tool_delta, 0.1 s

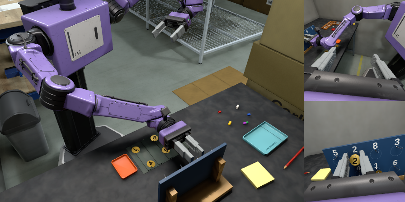R 133 573 430, 55 -4 -84, -84 0 -55, 30. L 53 414 904, -63 37 -68, -68 14 72, 94. Camera 1554, 1 65 76, 100 -1 0

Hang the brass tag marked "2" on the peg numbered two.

R500500500500500500499 L500500500
